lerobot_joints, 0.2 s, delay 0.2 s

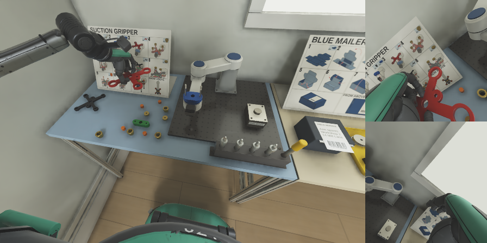R joints 117 45 -53 94 78 -114 42, 478 -213 498, 0 -1 -100, 100 0 0, 96, tips 15 -12 123, 21 106 124, 4 106 125, -13 107 122, -28 104 102. L joints 80 74 -68 112 64 -66 39, 540 307 169, 1 0 -100, -100 2 -1, 17, tips 17 -25 106, 17 -68 107, 7 -45 63, -10 -42 56, -22 -42 51. Torso joints 230. Base. Head 11 45. Camera 139 16 481, 59 14 -80, 19 -98 -3
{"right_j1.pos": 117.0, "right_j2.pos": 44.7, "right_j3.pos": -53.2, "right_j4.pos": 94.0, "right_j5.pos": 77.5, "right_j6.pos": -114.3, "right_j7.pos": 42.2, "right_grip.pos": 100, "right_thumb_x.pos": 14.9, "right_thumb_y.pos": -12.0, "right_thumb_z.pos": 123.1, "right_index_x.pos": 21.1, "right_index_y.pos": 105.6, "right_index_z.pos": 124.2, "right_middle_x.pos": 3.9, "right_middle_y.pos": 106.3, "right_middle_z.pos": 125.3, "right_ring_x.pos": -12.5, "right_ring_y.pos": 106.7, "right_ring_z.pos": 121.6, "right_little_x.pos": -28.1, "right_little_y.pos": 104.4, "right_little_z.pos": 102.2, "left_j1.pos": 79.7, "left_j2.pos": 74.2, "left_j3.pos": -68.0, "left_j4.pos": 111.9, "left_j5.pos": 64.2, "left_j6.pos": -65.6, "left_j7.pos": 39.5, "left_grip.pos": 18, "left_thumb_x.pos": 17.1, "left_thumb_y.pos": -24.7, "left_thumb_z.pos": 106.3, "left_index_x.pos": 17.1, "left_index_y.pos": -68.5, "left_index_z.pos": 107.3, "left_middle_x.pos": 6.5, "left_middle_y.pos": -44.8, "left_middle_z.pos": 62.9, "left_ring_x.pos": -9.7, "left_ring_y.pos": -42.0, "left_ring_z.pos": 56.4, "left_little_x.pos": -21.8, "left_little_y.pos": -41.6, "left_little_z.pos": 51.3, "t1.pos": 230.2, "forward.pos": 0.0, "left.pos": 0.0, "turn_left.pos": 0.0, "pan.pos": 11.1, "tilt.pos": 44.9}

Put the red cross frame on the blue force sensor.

{"right_j1.pos": 116.9, "right_j2.pos": 44.8, "right_j3.pos": -53.2, "right_j4.pos": 94.1, "right_j5.pos": 77.6, "right_j6.pos": -114.2, "right_j7.pos": 42.2, "right_grip.pos": 100, "right_thumb_x.pos": 14.9, "right_thumb_y.pos": -12.0, "right_thumb_z.pos": 123.1, "right_index_x.pos": 21.1, "right_index_y.pos": 105.6, "right_index_z.pos": 124.3, "right_middle_x.pos": 3.9, "right_middle_y.pos": 106.3, "right_middle_z.pos": 125.3, "right_ring_x.pos": -12.6, "right_ring_y.pos": 106.7, "right_ring_z.pos": 121.6, "right_little_x.pos": -28.1, "right_little_y.pos": 104.3, "right_little_z.pos": 102.2, "left_j1.pos": 83.0, "left_j2.pos": 61.6, "left_j3.pos": -67.3, "left_j4.pos": 116.9, "left_j5.pos": 58.5, "left_j6.pos": -78.4, "left_j7.pos": 52.8, "left_grip.pos": 2, "left_thumb_x.pos": 17.0, "left_thumb_y.pos": -29.0, "left_thumb_z.pos": 104.2, "left_index_x.pos": 18.2, "left_index_y.pos": -62.1, "left_index_z.pos": 105.0, "left_middle_x.pos": 6.6, "left_middle_y.pos": -44.6, "left_middle_z.pos": 63.1, "left_ring_x.pos": -9.9, "left_ring_y.pos": -41.9, "left_ring_z.pos": 56.5, "left_little_x.pos": -21.4, "left_little_y.pos": -41.2, "left_little_z.pos": 51.3, "t1.pos": 230.6, "forward.pos": 0.0, "left.pos": 0.0, "turn_left.pos": 0.0, "pan.pos": 11.1, "tilt.pos": 44.9}
